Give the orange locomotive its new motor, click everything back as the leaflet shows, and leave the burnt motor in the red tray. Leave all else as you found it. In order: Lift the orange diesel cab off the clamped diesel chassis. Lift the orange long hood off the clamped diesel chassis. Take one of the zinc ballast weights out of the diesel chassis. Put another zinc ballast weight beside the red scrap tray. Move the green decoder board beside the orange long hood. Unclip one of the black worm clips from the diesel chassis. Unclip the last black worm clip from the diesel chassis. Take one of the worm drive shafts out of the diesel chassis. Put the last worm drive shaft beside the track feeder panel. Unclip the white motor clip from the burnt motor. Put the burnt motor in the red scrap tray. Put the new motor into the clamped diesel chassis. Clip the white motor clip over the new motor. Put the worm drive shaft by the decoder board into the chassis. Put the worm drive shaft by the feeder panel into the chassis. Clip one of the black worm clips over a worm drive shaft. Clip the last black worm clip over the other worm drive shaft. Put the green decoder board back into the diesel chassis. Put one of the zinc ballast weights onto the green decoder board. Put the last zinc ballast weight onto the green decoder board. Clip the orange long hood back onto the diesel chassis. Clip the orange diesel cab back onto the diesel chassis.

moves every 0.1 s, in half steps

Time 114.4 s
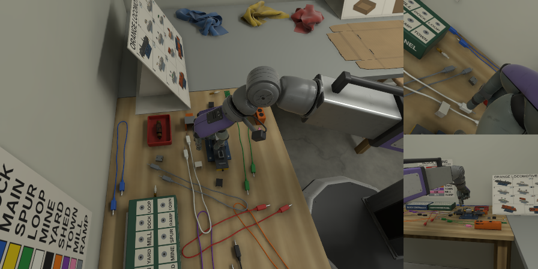C556 R501640333501600500400501493014t515524622i515572623m507534584r492530575l482532566e553593335

R486542473m500501502r500501503l500500505
R497536492m500501502l500500504
R502520500m500501501
hold
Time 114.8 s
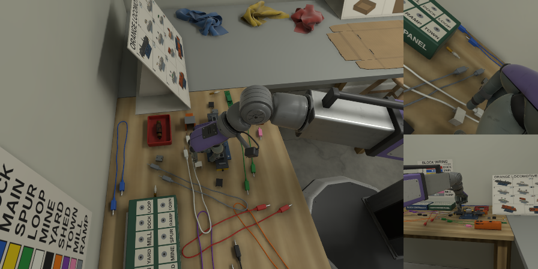C556 R499648330500600500400500493015t515524622i515571623m506536587r492531578l482532570e552600332

hold
R502498502
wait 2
R488514501500496500500
R478530500500492500500
